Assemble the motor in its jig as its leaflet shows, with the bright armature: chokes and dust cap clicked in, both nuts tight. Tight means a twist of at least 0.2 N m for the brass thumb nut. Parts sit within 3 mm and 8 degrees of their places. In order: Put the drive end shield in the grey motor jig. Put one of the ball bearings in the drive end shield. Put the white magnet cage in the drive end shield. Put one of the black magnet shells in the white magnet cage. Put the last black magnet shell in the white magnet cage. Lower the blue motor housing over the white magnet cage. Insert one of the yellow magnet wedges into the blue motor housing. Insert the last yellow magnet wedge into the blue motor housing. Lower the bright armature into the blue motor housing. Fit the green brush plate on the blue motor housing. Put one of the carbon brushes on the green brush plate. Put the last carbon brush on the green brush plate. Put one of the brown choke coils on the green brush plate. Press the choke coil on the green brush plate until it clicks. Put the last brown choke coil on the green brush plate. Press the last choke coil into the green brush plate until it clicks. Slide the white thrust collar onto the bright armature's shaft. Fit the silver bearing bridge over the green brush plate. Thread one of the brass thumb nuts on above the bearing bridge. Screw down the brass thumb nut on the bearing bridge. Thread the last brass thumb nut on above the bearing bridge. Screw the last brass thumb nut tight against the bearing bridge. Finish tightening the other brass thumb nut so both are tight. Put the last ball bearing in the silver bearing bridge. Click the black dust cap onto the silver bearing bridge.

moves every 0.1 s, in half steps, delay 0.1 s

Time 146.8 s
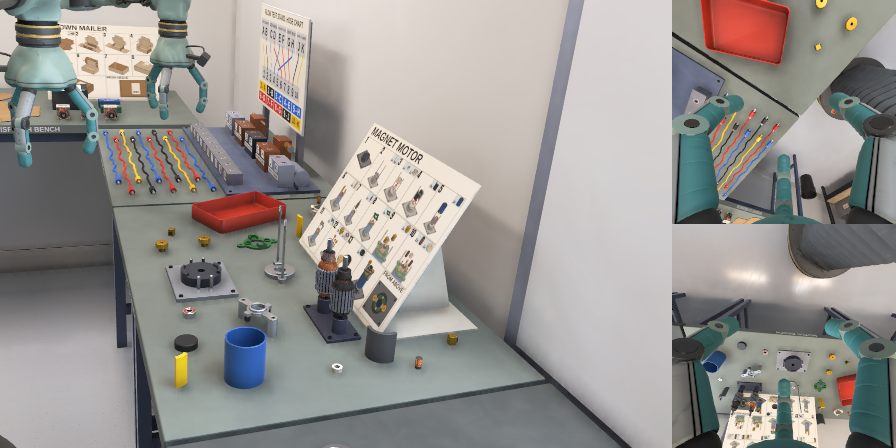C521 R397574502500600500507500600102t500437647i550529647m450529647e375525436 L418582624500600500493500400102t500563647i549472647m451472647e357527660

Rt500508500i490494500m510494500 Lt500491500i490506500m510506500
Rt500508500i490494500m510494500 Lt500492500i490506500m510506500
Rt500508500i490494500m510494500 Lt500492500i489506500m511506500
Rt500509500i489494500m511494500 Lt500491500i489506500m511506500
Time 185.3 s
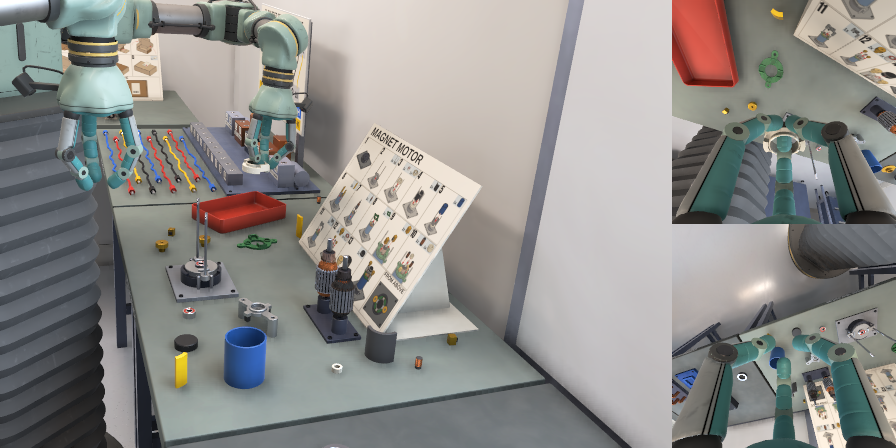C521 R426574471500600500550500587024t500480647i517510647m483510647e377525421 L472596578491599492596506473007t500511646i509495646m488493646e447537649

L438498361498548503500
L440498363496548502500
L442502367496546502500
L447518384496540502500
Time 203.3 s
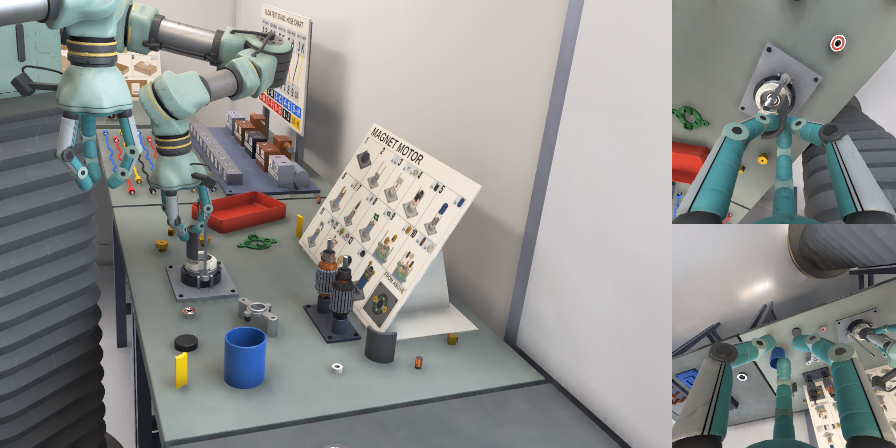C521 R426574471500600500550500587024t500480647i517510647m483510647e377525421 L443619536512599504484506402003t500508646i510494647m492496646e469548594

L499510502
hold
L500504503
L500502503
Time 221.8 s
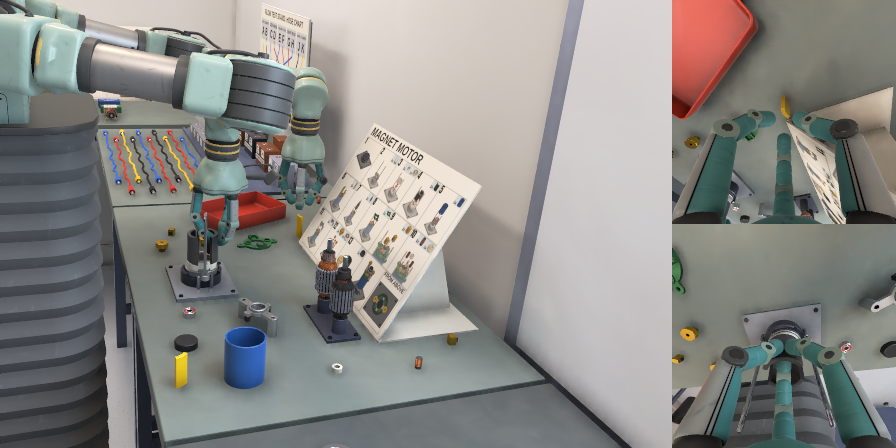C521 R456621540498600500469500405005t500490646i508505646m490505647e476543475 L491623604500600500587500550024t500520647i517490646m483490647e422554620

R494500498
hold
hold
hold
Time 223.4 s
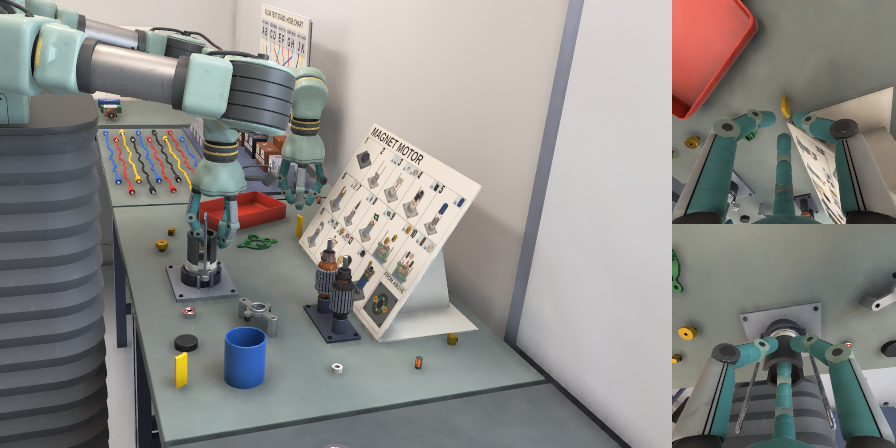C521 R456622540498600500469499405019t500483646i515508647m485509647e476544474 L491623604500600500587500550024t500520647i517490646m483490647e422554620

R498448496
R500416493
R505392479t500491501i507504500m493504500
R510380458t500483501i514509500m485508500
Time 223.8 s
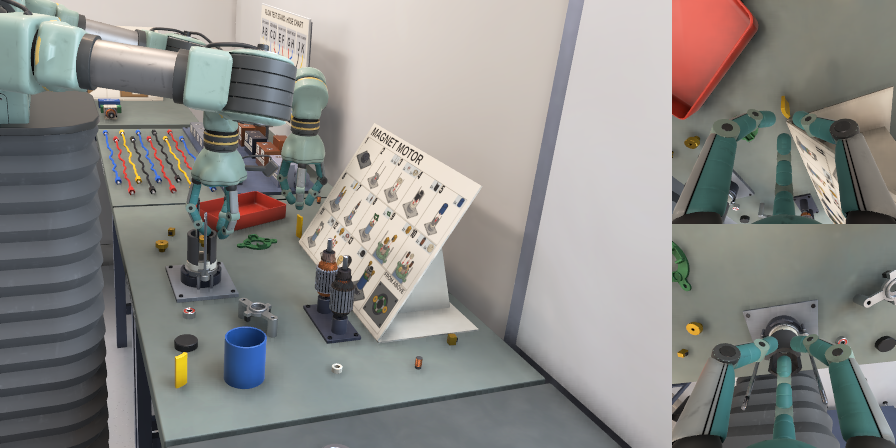C521 R456613539498600500469500405019t500483646i515509647m485509647e476536472 L491623604500600500587500550024t500520647i517490646m483490647e422554620

R517388431t500476500i520512500m479512500
R525404405498500499500i516510500
R531432387
R535458373
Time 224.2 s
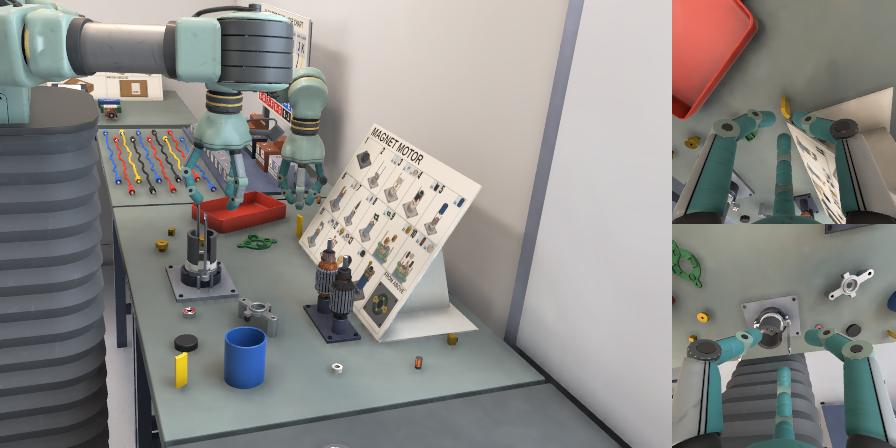C521 R459597530498600500469500405062t500460647i533519647m467519647e475527462 L491623604500600500587500550024t500520647i517490646m483490647e422554620

R537478367500500500500
R539490364i501500500
R539496364500500497500e441496365
R539500364e433496372
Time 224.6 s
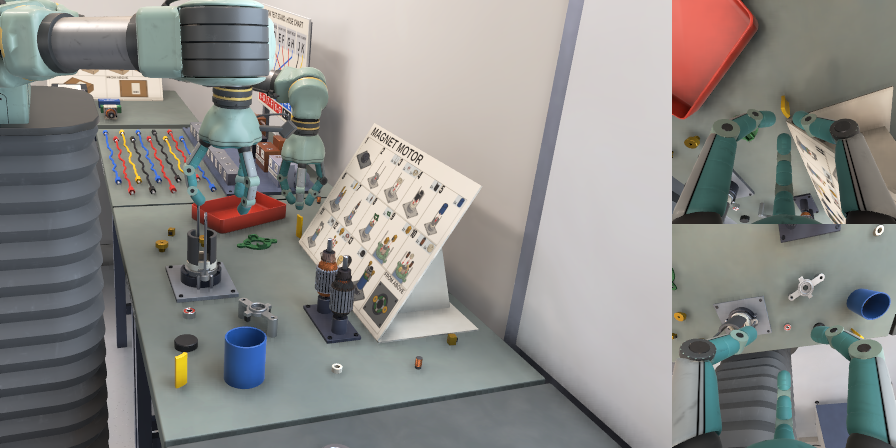C521 R465592509498600501469500405070t500457647i537522647m463521647e469523439 L491623603500600500587500550024t500520647i517490646m483490647e422554620

R537510367
R535528373498502499500
R533552379
R531572390
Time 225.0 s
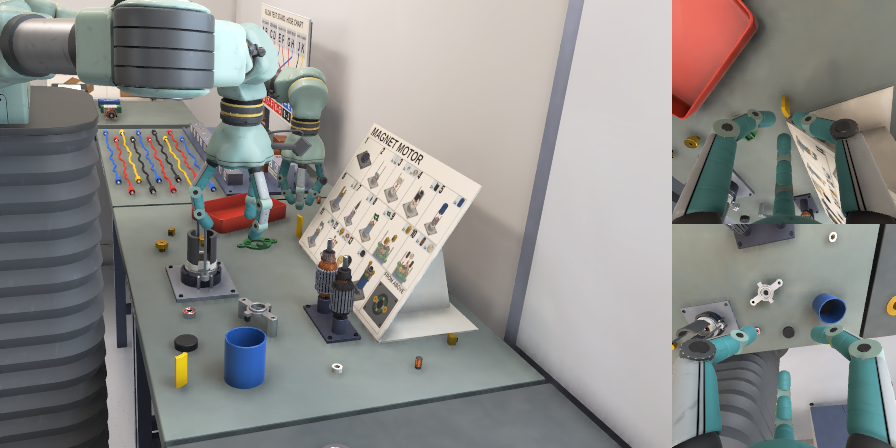C521 R471594487499600501468500405070t500457647i537521647m463521647e457524419 L491623603500600500587500550024t500520647i517490646m483490647e422555620

R529590400
R524602414
R516596435
R508578457
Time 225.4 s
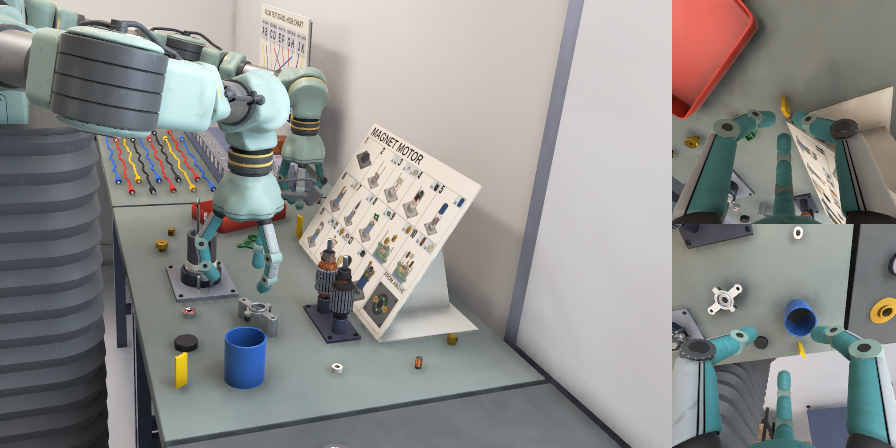C521 R477610469499600500468500405070t500457647i537521647m463522647e447533407 L491623603500600500587500550024t500520647i517490646m483490647e422554620

R502550480
hold
R498508499
R497500500
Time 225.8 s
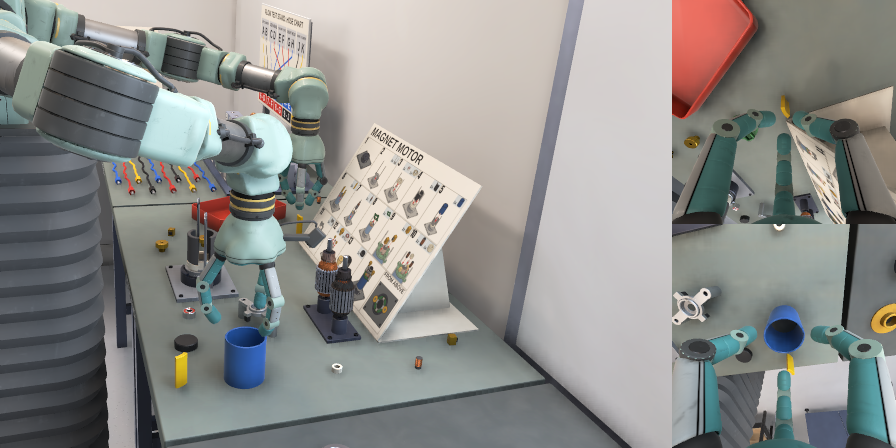C521 R478618464499600500468500405070t500457647i537521647m463522647e446535406 L491623603500600500587500550024t500520647i517490646m483490647e422554620

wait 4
R496496502
hold
R498496503
R498496503
hold
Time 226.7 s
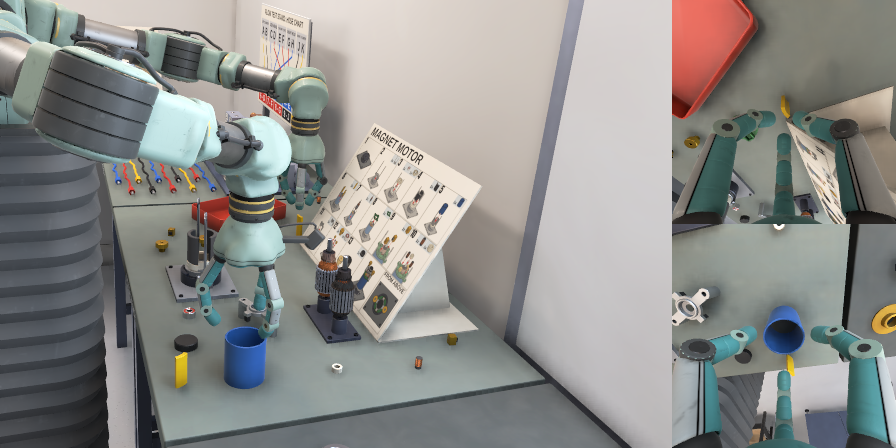C521 R478619465500600500468500405070t500457647i537521647m463522647e446535406 L491623603500600500587500550024t500520647i517490646m483490647e422554620

hold
R497508500
R496522499
R496538499
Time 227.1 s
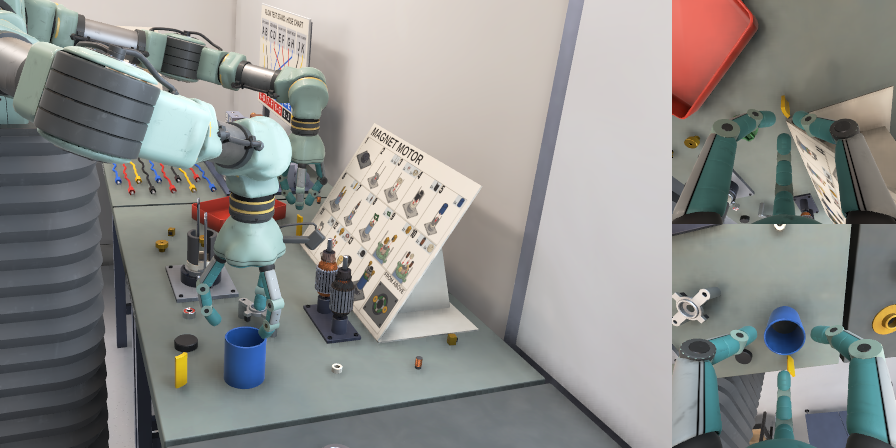C521 R478620465500600500468500405070t500457647i537521647m463522647e447536407 L491623603500600500587500550024t500520647i517490646m483490647e422554620

R497546500
R497544500
R497534500
R497520500
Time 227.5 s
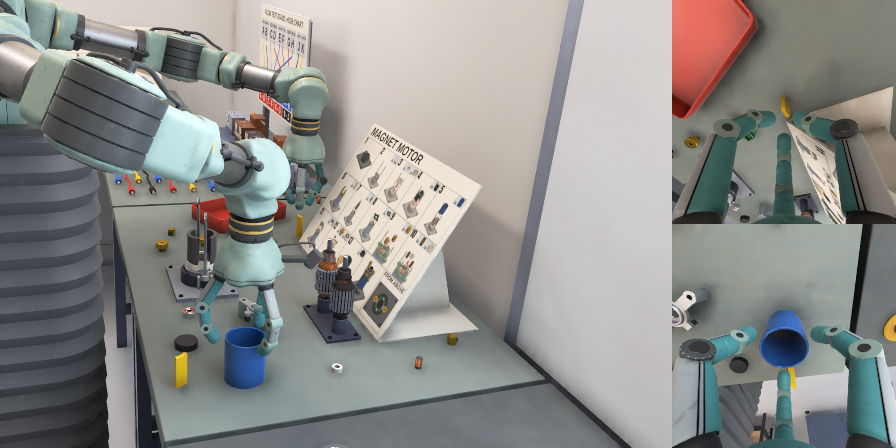C521 R478627465499600500468500405070t500457647i537521647m463522647e448538408 L491623603500600500587500550024t500520647i517490646m483490647e422554620

hold
hold
Rt500504500i496498500m504498500
Rt500505500m505497500
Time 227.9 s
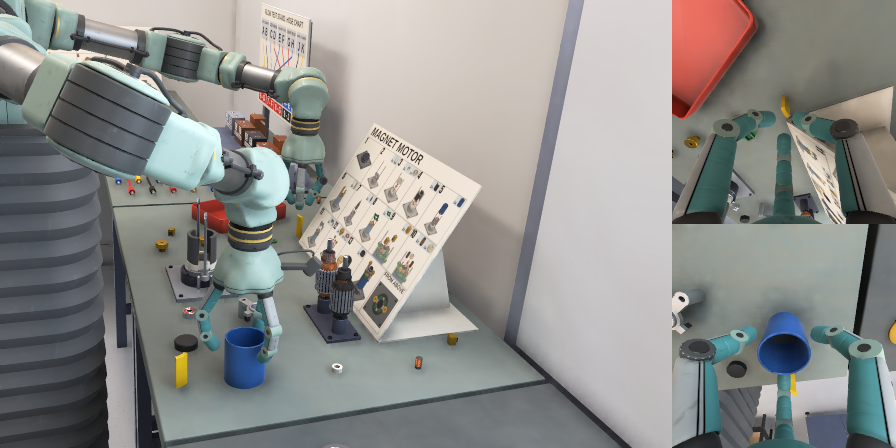C521 R478629465499600500468500405070t500457647i537521647m463521647e448539408 L491623603500600500587500550024t500520647i517490646m483490647e422554620

Rt500505500i496497500
Rt500505500i495497500m505497500
Rt500505500m505497500
Rt500505500i495497500m505497500
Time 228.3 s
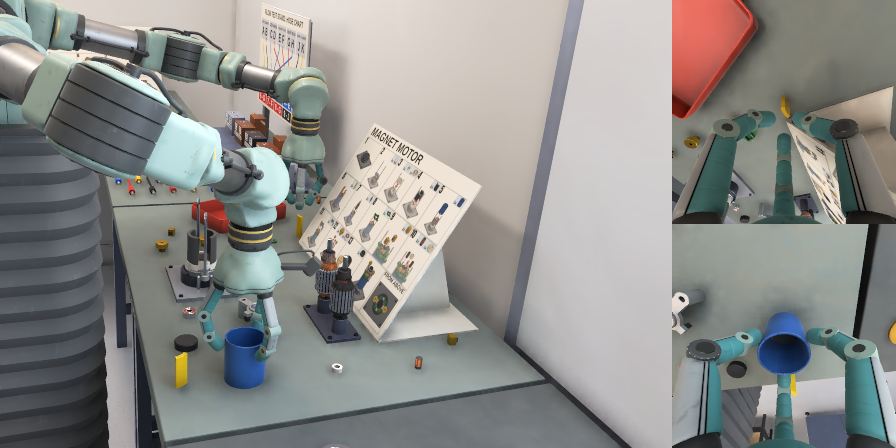C521 R478629465500600500468500405056t500464647i532518647m469518647e448539408 L491623603500600500587500550024t500520647i517490646m483490647e422554620

Rt500503499i496498499m504497498
Rt500507498i491495497m510494497
Rt500511497i486492495m515491495
Rt500511497i485492495m515491495
Rm515492495
R497492500
R497488500
R499480502
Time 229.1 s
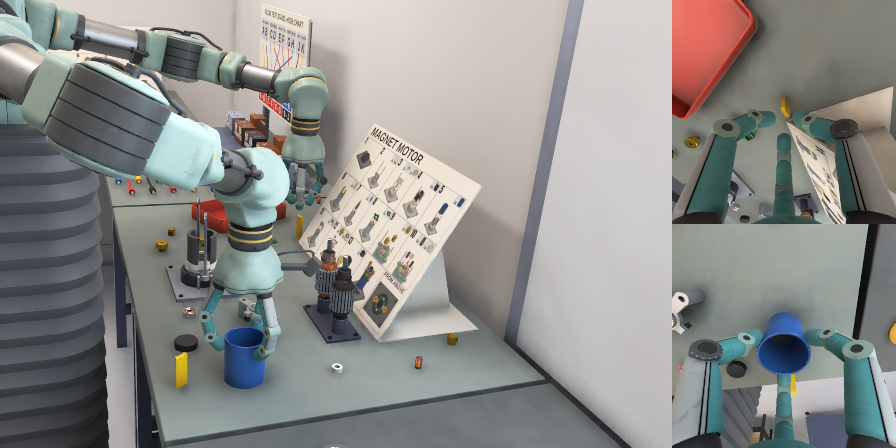C521 R478629464499600500468500405054t500465647i530517646m470517647e448539408 L491623603500600500587500550024t500520647i517490646m483490647e422554620

R498476503
R498474503
R496476502
hold
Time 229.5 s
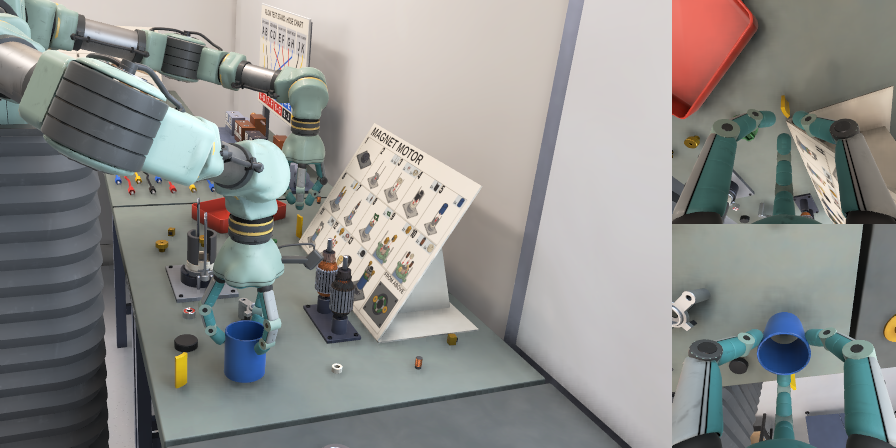C521 R478626465499600500468500405054t500465647i530517646m470517647e448538408 L491623603500600500587500550024t500520647i517490646m483490647e422554620

R497488500
hold
hold
hold
R492482514e512490511
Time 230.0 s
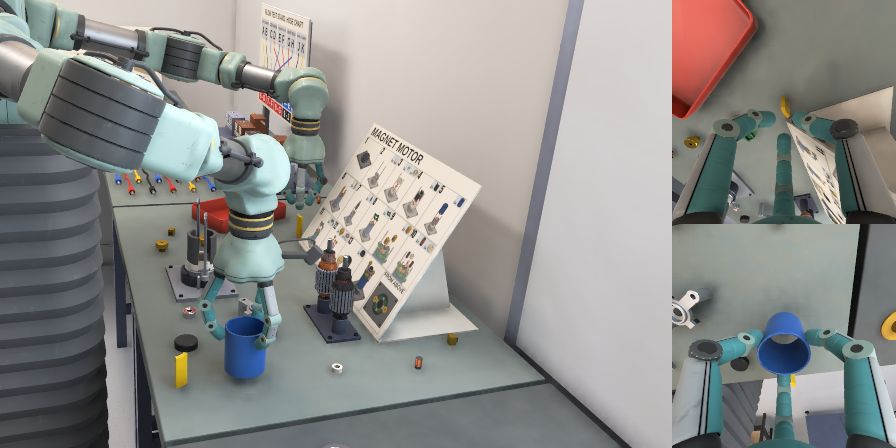C521 R478625465500600500468500405054t500465647i530517646m470517647e447537407 L491623603500600500587500550024t500520647i517490646m483490647e422554620

R487466530
R476438554500498497500
R468418573501496498500
R463404587501494498500
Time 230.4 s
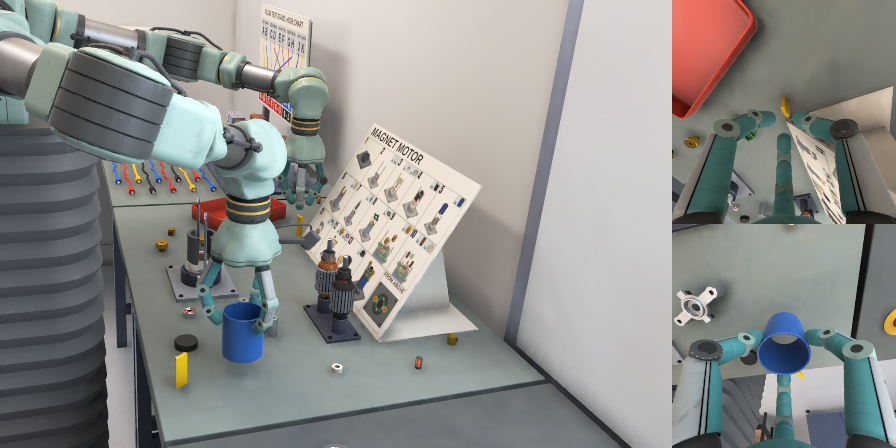C521 R476619470500600500468500405054t500465647i530518646m470517647e449536409 L491623603500600500587500550024t500520647i517490646m483490647e422554620

R460398592500494500500
R460398592500494500500
R460398592500494500500i487491496
R460398592e548444575
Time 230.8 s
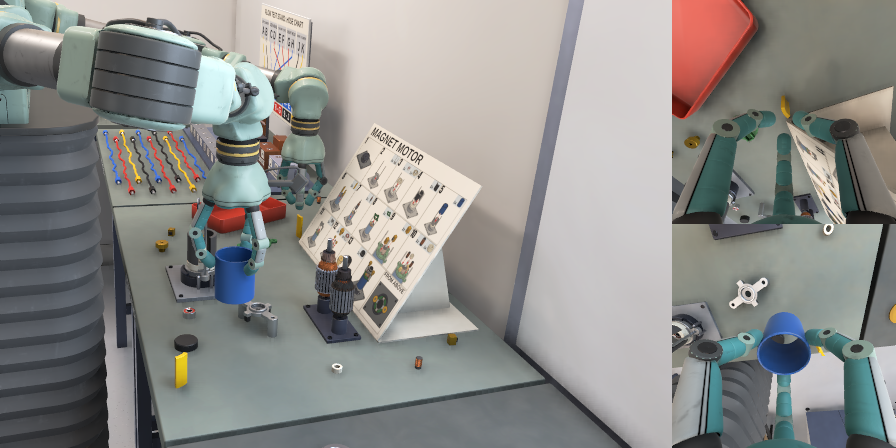C521 R470603484501600501471501404054t500465647i530517646m470517647e455530416 L491623603500600500587500550024t500520647i517490646m483490647e422554620

R458400595500494500500e548442588
R456408601e549442598
R453422609500494500500e549450608
R449446618500494500500e550462623
